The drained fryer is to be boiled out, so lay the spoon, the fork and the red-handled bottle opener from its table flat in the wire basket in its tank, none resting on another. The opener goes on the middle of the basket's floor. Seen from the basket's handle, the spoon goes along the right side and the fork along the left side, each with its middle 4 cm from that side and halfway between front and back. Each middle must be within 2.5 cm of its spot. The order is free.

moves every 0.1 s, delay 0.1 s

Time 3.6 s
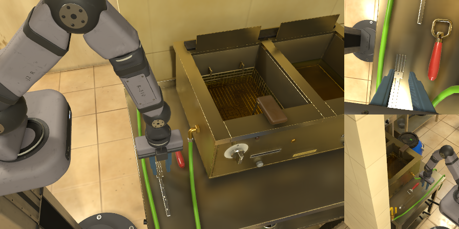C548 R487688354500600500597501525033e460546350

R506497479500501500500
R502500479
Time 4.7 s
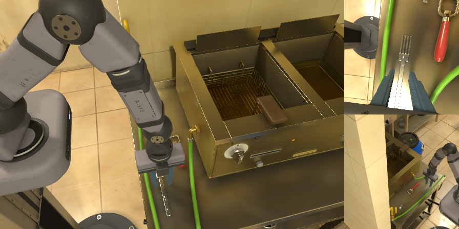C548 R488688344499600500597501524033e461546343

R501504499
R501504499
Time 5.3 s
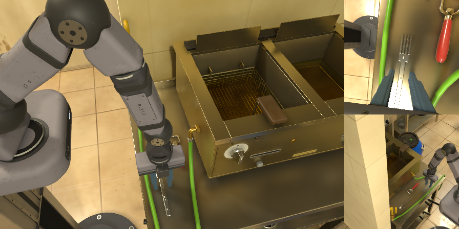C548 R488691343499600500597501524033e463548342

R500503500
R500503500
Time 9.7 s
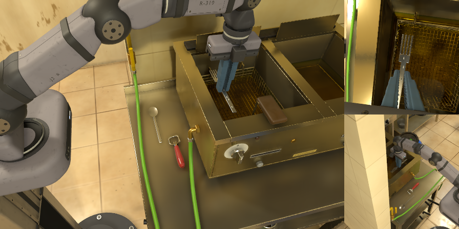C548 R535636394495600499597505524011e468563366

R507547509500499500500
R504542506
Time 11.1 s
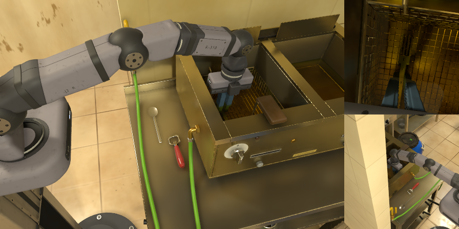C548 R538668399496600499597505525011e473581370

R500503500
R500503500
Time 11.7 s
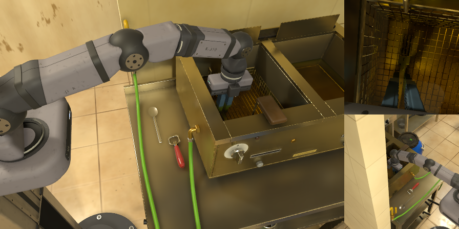C548 R538670399495600499597505525011e473582370

R500502500
R500503500
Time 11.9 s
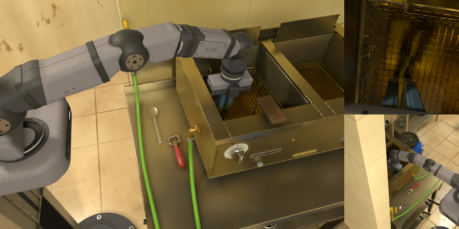C548 R538670399496600499597505525011e473582370

R500500500
hold
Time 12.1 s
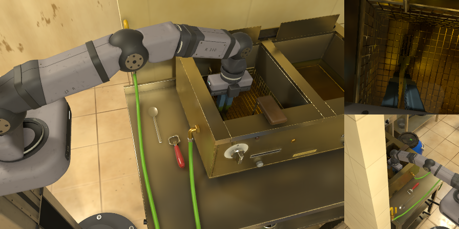C548 R538670399496600499597504525011e473582370

hold
hold
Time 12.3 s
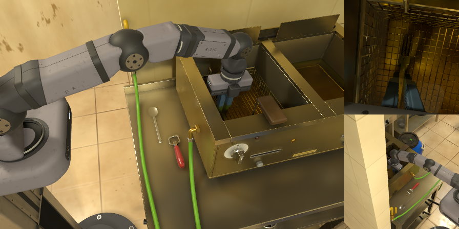C548 R538670399496600499597505525011e473582370

hold
hold
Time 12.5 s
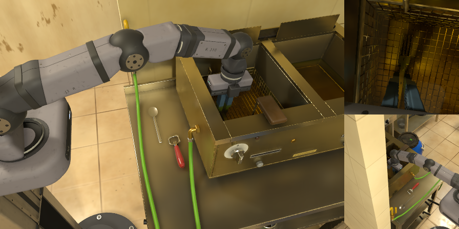C548 R538670399495600499597505525011e473582370

hold
R500499500500501500516
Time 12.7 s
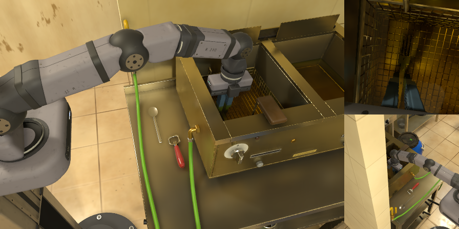C548 R538670399495600499597505525011e473582370

hold
R500499500500500500500
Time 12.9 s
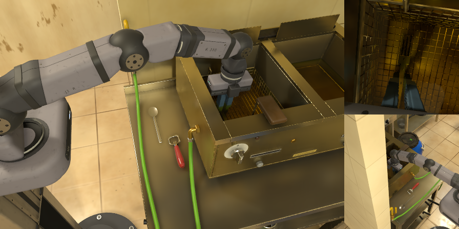C548 R538670399495600499597505524016e473582370

hold
hold
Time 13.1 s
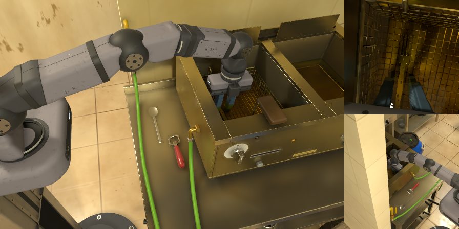C548 R538670399495600499597505524027e473582370

hold
R501493500
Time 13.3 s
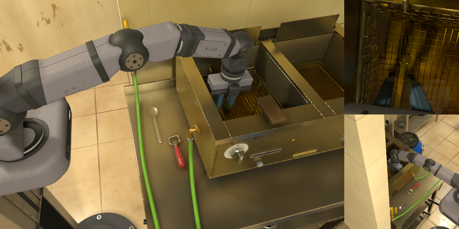C548 R538670399495600499597505524027e473582370

R501485500
R501475500
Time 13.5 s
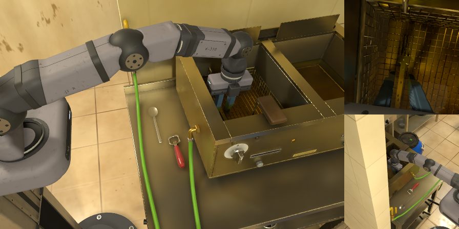C548 R538669399495600499597505524027e473581370

R500467501500500499506
R499457502
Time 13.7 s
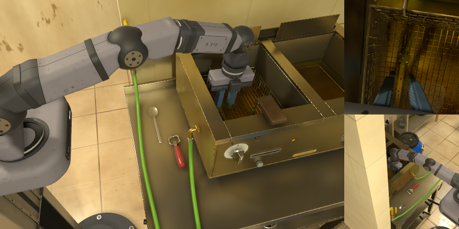C548 R538664399496600499597505524027e473579370

R496451503501500499500
R493449504
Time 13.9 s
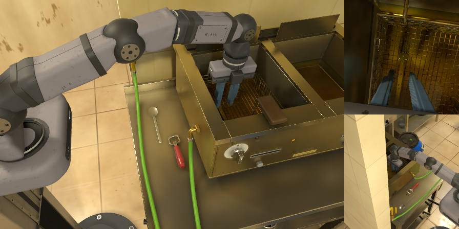C548 R538655399497600499597504524033e472575369

R489449504500500499500
R483451504
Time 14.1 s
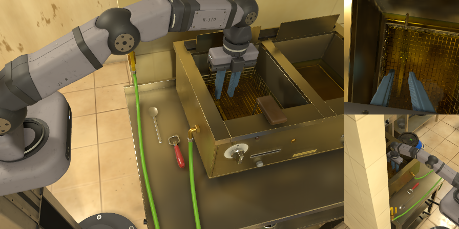C548 R537644400498600500597502524033e469569369

R477454504
R469461504500500500500
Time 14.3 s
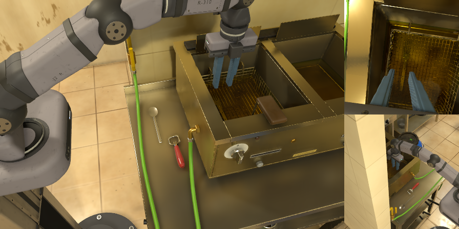C548 R534633401499600500597502524033e466561368

R461469503
R453480502500500499500
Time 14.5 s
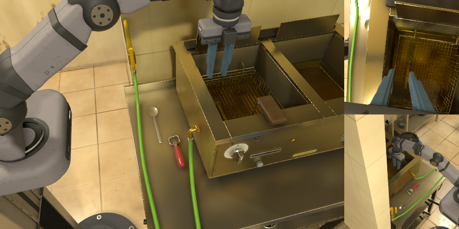C548 R528624402499600500597501524033e460553367

R449491501
R449503501
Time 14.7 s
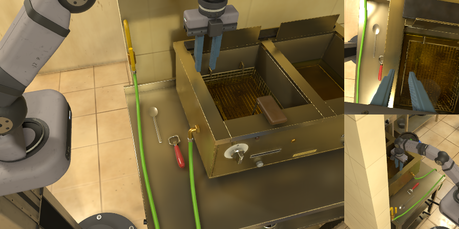C548 R518619402500600500597500524033e451543365

R451514501
R457526502500501501500
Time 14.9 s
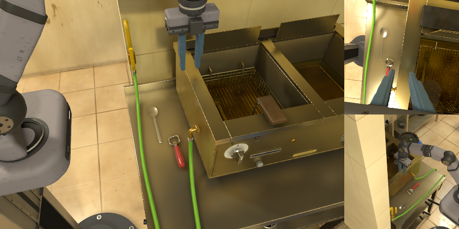C548 R507620402501600500597499524033e443535363

R462535503
R469542504500500500500
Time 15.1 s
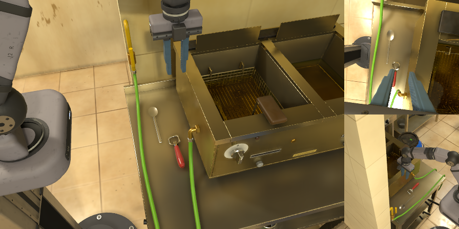C548 R497625402501600500597499524033e437532361

R475545505
R480547505
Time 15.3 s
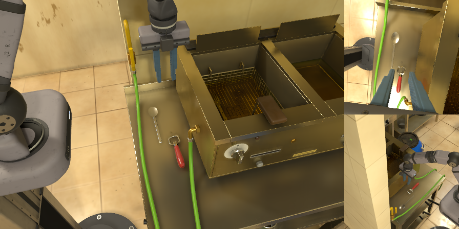C548 R490634403501600500597499524033e435531362

R483549505
R486550505
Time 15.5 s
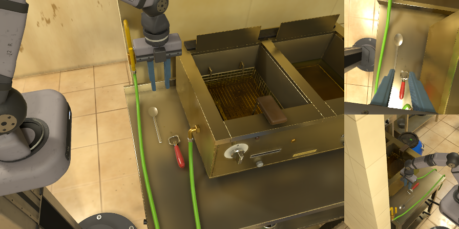C548 R486644404501600500597499524033e435532364

R488550505501501499500
R491550504
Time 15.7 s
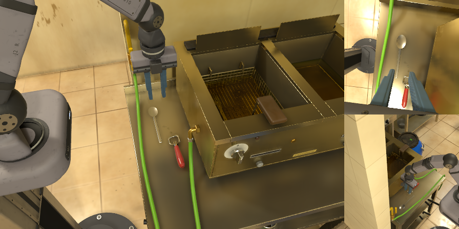C548 R483655405501600500597499524033e438535367

R492549503
R494545503
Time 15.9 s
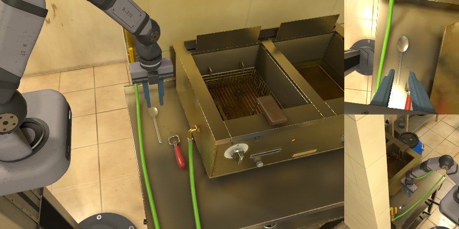C548 R480666406501600501597498523033e441538372

R497539503
R499531502
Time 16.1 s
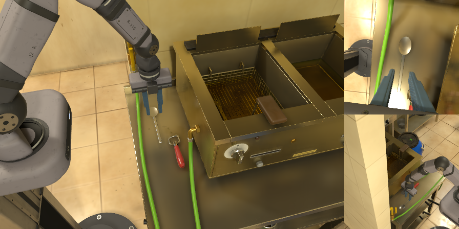C548 R479676407501600500597499523033e445543376

R499525500
R500517500
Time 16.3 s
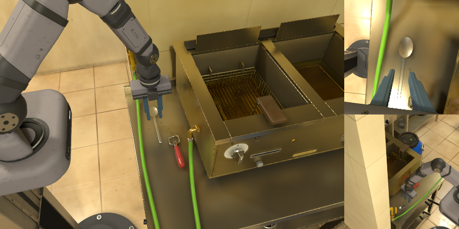C548 R479683407501600501597499523033e448548379

R500511500
R500505500
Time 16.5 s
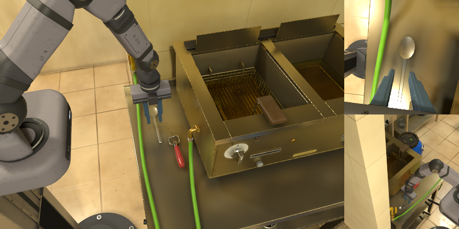C548 R479687407501600501597499523033e449550380

hold
hold
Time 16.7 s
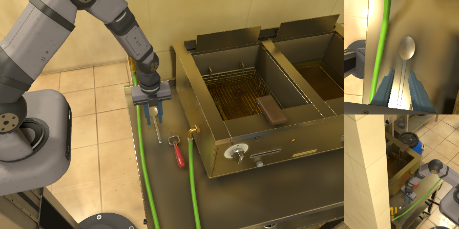C548 R479688407501600501597498523033e450551381

hold
R501502501
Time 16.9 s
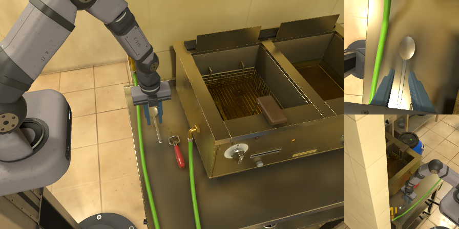C548 R478688407501600501597498523033e450551381

R502503501
R503504501
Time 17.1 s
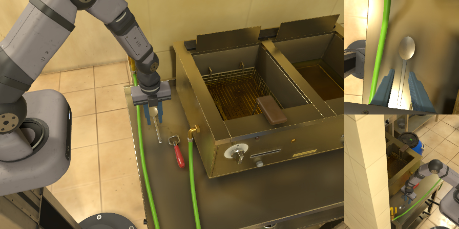C548 R479689407501600501597498523033e450552381

R502504500
R501504500
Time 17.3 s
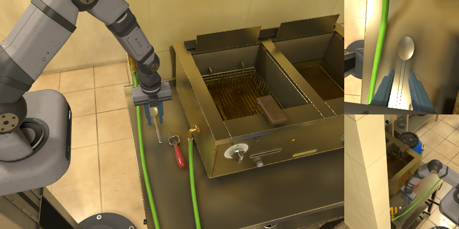C548 R479690408501600501597498523033e451553381

R500504500
R500504500
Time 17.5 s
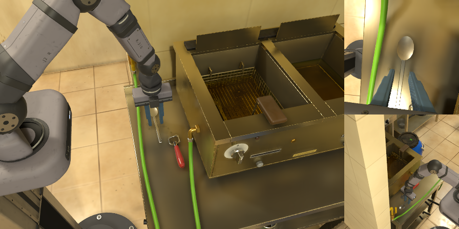C548 R479690408501600501597498523033e451553382

R500503500
R500503500
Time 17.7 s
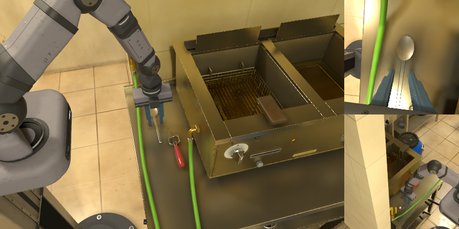C548 R479691408501600501597498523033e451554382

R500503500
hold
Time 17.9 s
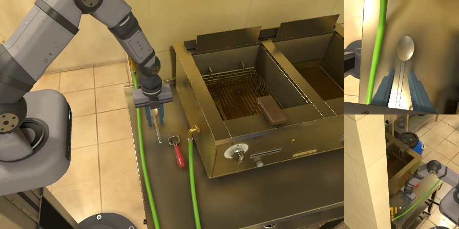C548 R479692408501600501597498523033e452554382

R500502500
R500503500
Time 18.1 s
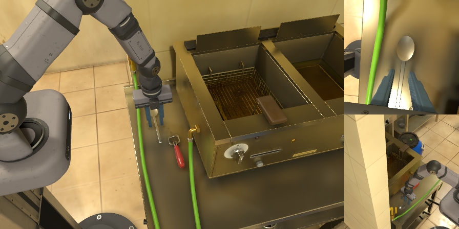C548 R479692408501600501597498523033e452554382

R500500500
hold
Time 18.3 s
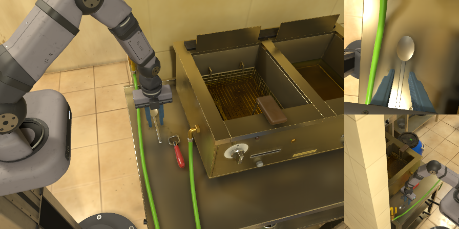C548 R479692408501600501597498523033e452555382

hold
hold
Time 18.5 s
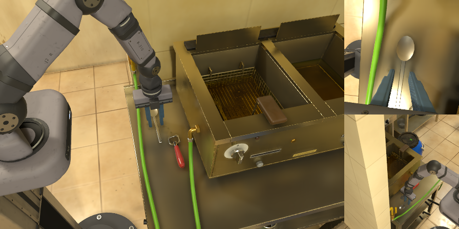C548 R480692408501600501597499523033e452554382

hold
hold
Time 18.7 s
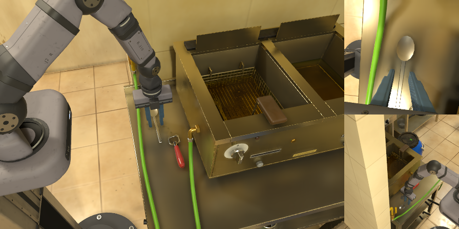C548 R479692408501600501597498523033e452554382

R500500500500500500467
hold
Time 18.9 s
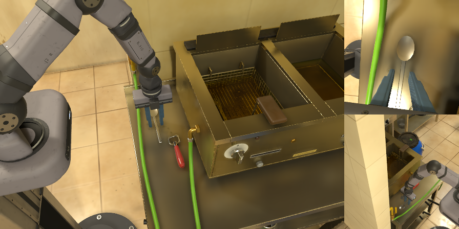C548 R479692408501600501597498523033e452554382

hold
hold
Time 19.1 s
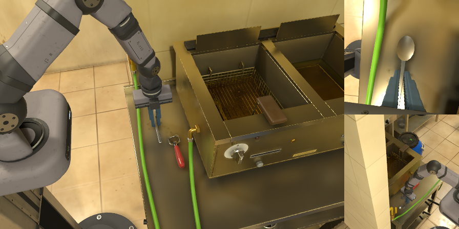C548 R479692408501600501597498523009e452554382

hold
hold
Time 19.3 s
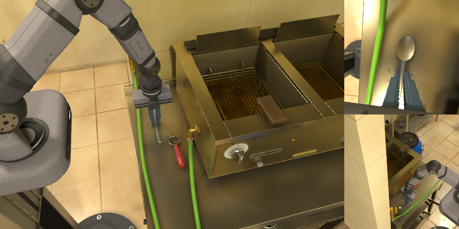C548 R479692408501600501597498523009e452554382

R501494500
R501487500
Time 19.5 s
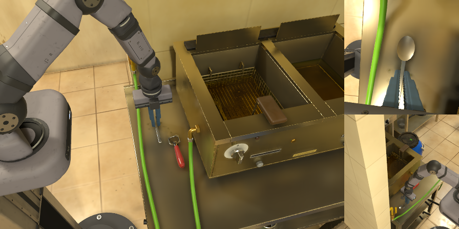C548 R479692408501600501597498523009e452554382

R500478500
R500470499
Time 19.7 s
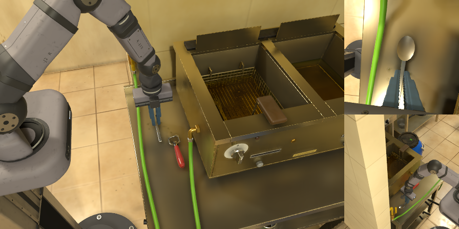C548 R480690408502600501597498523009e451553381

R503459498
R505451498500500500500
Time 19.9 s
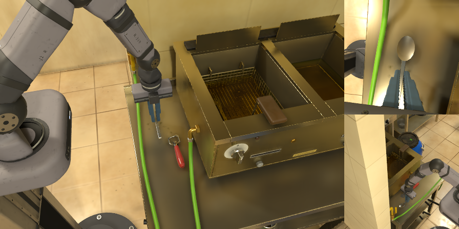C548 R480683408502600501597498523009e448548379

R507447497500500499500
R509447495
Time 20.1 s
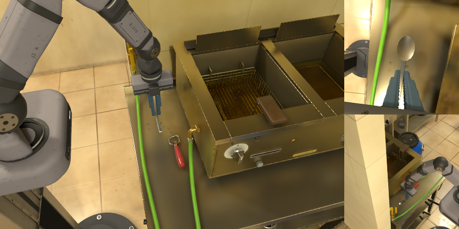C548 R481673407502600502597498523009e444542374

R512447494500500499500
R514447494
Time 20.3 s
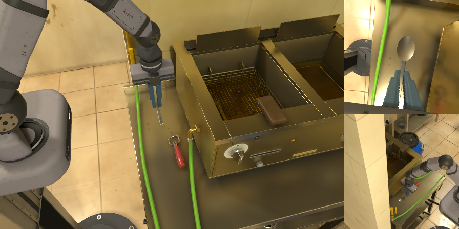C548 R483661406503600502597496523009e440537369

R516447495501499499500
R519448494501499498500
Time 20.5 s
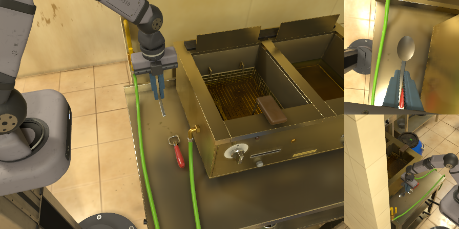C548 R486650405504600502597496523009e436533365

R523450494
R528453494500500498500
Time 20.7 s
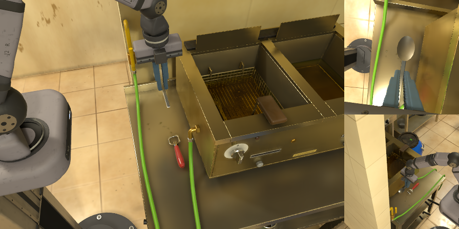C548 R490638404505600503597494524009e433530361

R536459495501500497500
R543468496501500496500
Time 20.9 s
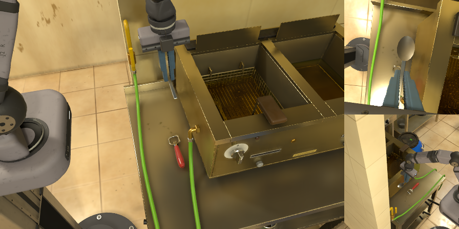C548 R495628402507600503597493524009e433529359

R551482497501500496500
R555495499501500495500
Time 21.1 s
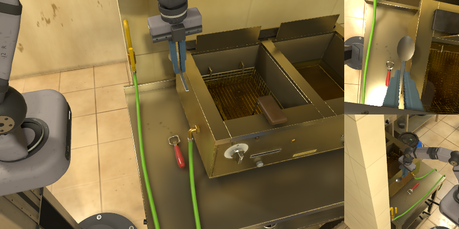C548 R504620401509599504597490524009e436530359

R556508501501500495500
R554518502502500494500
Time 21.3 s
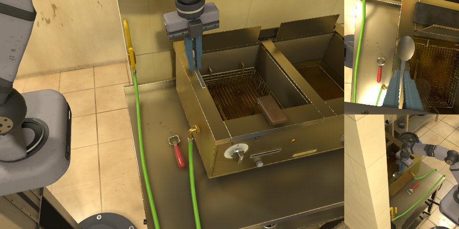C548 R516619401512599505596487524009e443534361

R551526501502500494500
R548531502501500494500
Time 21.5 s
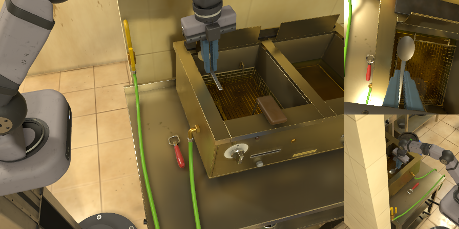C548 R528622402515599506596484524009e450540363

R545536503501500494500
R543539503501500493500
